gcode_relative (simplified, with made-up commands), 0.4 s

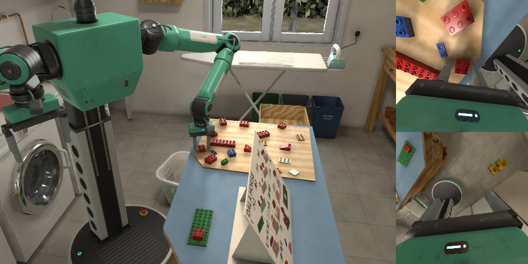R 445 -368 412, 0 0 -100, 0 -100 0, 110. L 306 319 26, 0 0 -100, -58 -82 0, 49. Base. Camera 1193 -569 840, -62 60 -50, 71 71 -2

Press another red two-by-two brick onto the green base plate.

T2 G91 G1 X-0.4 Y0.4 Z-0.7 A0.0 B0.2 C0.0 S0.0
